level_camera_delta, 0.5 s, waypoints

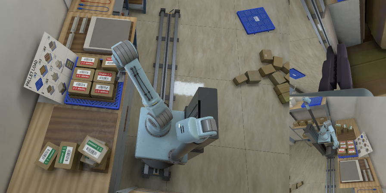R -142 1276 719, 4 100 2, -99 4 11, 2. Base. Camera 1391, 0 92 39, 100 0 0

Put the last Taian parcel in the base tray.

R507496499497500471498 B500500500
